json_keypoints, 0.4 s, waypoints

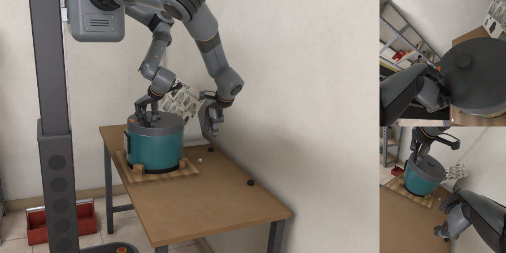R 412 -248 268, 1 0 -100, 17 98 0, 42, tips 16 18 124, 26 76 125, 6 76 125, -13 40 66. L 239 -16 234, 1 0 -100, 49 -87 1, 27, tips 16 -25 123, 25 -68 124, 6 -69 124, -13 -41 61. Base. Camera -116 -1300 682, 36 87 -33, 93 -37 5
{"right": {"points": [411.2, -248.6, 387.8, 406.6, -279.0, 267.7, 417.4, -217.9, 267.9], "thumb": [16.3, 17.5, 123.9], "index": [26.2, 75.9, 125.0], "middle": [5.6, 76.3, 125.2], "ring": [-13.1, 40.1, 66.4]}, "left": {"points": [237.0, -15.3, 354.5, 250.0, -36.4, 234.7, 227.1, 4.9, 234.2], "thumb": [16.2, -24.8, 123.0], "index": [25.5, -68.5, 124.4], "middle": [5.6, -68.5, 124.1], "ring": [-13.3, -41.3, 60.6]}, "base": [0.0, 0.0, 0.000]}

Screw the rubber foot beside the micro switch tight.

{"right": {"points": [410.9, -248.3, 387.7, 406.3, -278.6, 267.7, 417.1, -217.6, 267.8], "thumb": [16.3, 16.9, 123.9], "index": [25.8, 76.5, 125.0], "middle": [5.6, 76.2, 125.3], "ring": [-13.1, 40.1, 66.5]}, "left": {"points": [237.5, -14.7, 354.3, 261.6, -19.8, 234.5, 215.5, -8.9, 234.2], "thumb": [16.3, -24.7, 123.0], "index": [25.4, -68.8, 124.3], "middle": [5.6, -68.9, 124.1], "ring": [-13.3, -40.3, 65.6]}, "base": [-0.1, 0.0, 0.000]}
